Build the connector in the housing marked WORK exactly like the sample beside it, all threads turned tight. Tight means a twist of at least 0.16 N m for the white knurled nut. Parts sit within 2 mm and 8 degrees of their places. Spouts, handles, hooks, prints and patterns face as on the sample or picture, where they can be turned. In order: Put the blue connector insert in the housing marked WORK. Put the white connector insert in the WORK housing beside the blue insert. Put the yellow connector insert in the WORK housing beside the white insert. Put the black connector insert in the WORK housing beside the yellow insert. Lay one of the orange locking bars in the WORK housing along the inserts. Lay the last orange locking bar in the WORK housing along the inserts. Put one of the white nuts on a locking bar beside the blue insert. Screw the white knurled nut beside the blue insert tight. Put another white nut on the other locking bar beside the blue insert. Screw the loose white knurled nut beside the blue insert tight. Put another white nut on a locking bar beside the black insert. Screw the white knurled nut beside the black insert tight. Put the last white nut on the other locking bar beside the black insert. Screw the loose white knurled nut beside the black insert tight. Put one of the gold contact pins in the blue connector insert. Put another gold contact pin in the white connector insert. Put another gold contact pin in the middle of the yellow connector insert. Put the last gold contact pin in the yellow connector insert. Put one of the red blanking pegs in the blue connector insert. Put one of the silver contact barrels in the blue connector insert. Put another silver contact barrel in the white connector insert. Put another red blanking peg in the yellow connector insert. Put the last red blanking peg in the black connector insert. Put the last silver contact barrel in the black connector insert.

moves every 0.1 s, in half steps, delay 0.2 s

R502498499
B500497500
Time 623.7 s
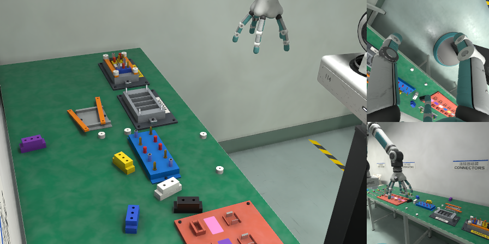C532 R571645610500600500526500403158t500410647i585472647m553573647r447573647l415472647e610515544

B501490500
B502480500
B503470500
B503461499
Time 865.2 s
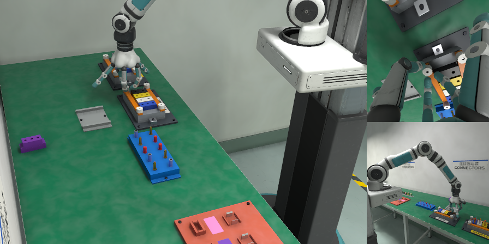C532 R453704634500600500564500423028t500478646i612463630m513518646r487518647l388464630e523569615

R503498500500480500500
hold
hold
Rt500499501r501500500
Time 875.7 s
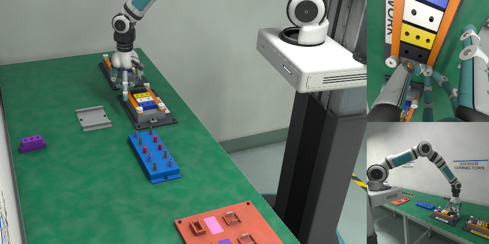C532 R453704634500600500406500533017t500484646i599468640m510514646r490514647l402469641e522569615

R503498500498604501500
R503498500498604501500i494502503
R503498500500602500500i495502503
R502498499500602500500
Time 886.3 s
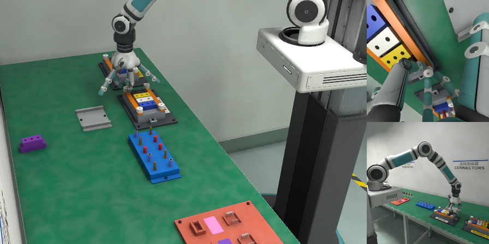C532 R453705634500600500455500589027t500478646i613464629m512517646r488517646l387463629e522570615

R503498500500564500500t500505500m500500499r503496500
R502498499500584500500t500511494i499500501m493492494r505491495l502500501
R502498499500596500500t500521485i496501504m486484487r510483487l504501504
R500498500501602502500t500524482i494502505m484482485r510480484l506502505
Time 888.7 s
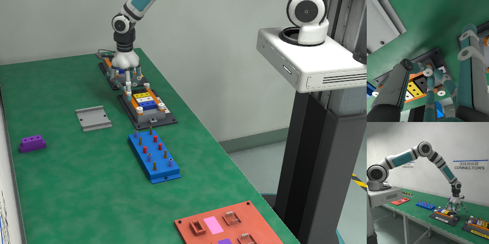C532 R453704635500600500586500552022t500482645i600467640m517511645r497518644l406469643e522569615

R502476499t500497501i509497493m497505501r494500502l487496492
R502484499i509497493m497505501r493500502l489497492
R503492500t500498501i507498494m498504501l494498495
R503496500r497500501l496499496
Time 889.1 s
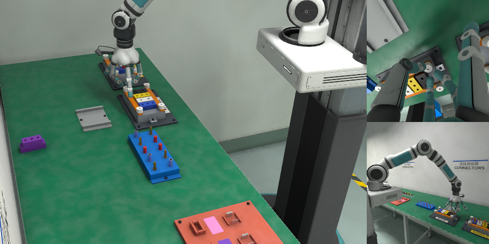C532 R453700634500600500585500553024t500480645i604466637m516514645r493518645l398467639e524566615

Rt500499501i504499496r498500501
Rm499501500l495498495
Rr499500500l496499496
Rt500497501i503499497m501502501r498502501l493498494
Rt500483505i498501502m510514505r489514505l498499498
Rt500459506i488504508m524534506r475533506l508503505
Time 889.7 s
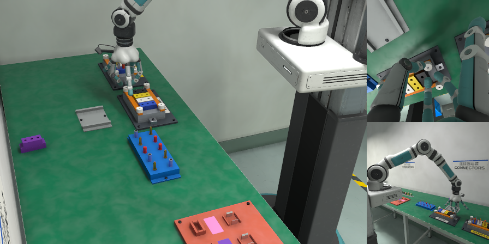C532 R453699634500600500585500553028t500478647i608465633m513518646r487518647l396466637e524566615

Rt500443501i481506512m534547501r466546501l518506511
Rt500453496i481506510m531542495r470542495l517506509
Rt500469493l510503504
Rl502500499
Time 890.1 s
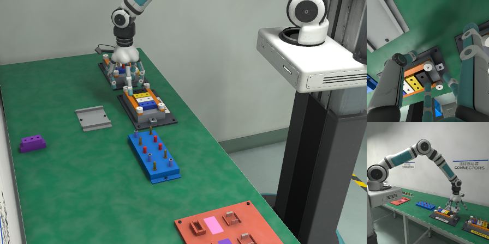C532 R453700634500600500585500553101t500440653i598468641m533546653r466546654l405469643e524566615

Rl498499497
hold
Rt500505501i498501500m499498500r500500499l493498496
Rt500511503i489503503m492489504r507491503l510503503
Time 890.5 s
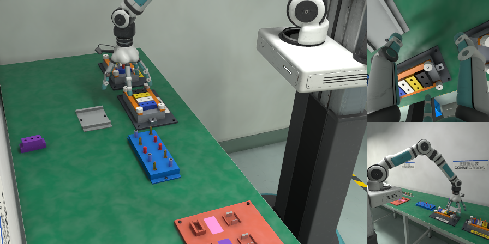C532 R453700634500600500585500553158t500409647i586472646m553572647r448572647l417473649e524566615

Rt500531507i481506505m488484505r511484505l519506505
Rt500531506i481506504m488484504r511484504
Rt500531504i481506503m488484503r511484503l519506504
Rt500524500i481506502m488484502r512484502l519506502
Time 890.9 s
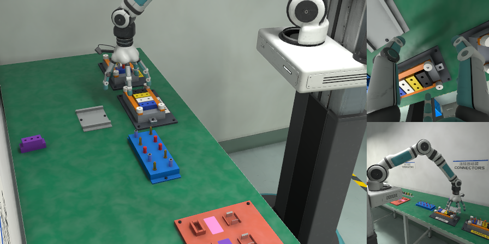C532 R453700634500600500585500553142t500422650i577475649m547564649r453565649l422475649e524566615

Rt500517498i481506500m488484500r512484500l519506501
Rt500512497i481506499m488484499r512484499l519506500
Rt500510496i482506498m489484498r511484498l519506498
Rt500511495i482506497m490486497r511485497l517506498
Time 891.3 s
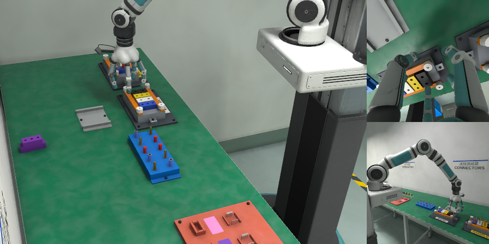C532 R453700634500600500585500553087t500457653i554483652m532545652r467546652l445482653e524566615

Ri485505496m492489496r509488496l513504497
Rt500505497i489503496m495493496r506491496l509503496
Rm497496498l506502497
Rt500503499i496501499m497496499r503496499l510503497
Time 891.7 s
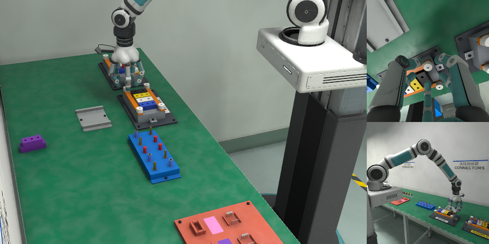C532 R453700634500600500585500553050t500470648i533489649m520527649r480528649l465489651e524566615

R502492496t500506500i495502500m496494499r504495499l510503498
R506486491t500509500i492503500m494492499r506493500l508503499
R512486473t500505500i490503500m497495500r503496500l506502499
R520490454t500505500i495502500m497496500r503496500l505502500
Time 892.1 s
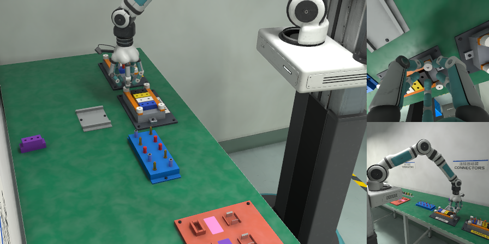C532 R453699634500600500585500553037t500474646i526491647m516522647r484522647l476492647e524565614

R531496428500498500500t500502500l502501500
R538496408t500507497i491503495m494492495r506491495l509503495
R542498397500498500500t500501500i499500500m499499500r501499500l501500500
R546498392i499500500m499499500r501499500l501500500
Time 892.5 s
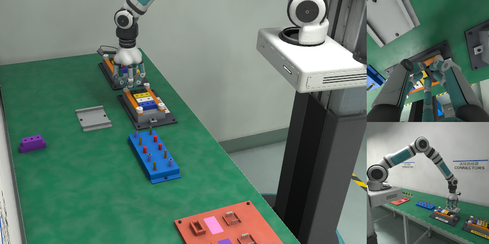C532 R457697624500600500585500553024t500481647i518494647m512516647r488517647l482494647e526560609

R546498389498498501500t500507497i491503495m494492495r506492495l510503495
R546498389t500500501i501500501m501501501r499501501l499500501
R547498393499498498500t500502499i497501499m498498499r502498499l503501499
R543498399t500496502i505499503m503504503r497504503l495498503
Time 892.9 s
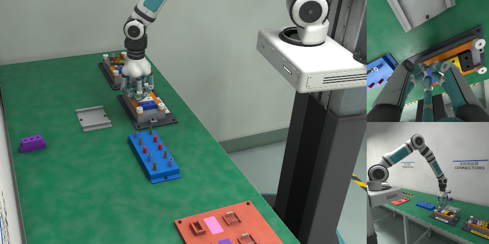C532 R467697601499600500584500554015t500484646i514495645m509512645r491512645l486495645e529554597

R537500414500498500500i503499502
R531500428
R521508449l498500501
R514518466497498500500
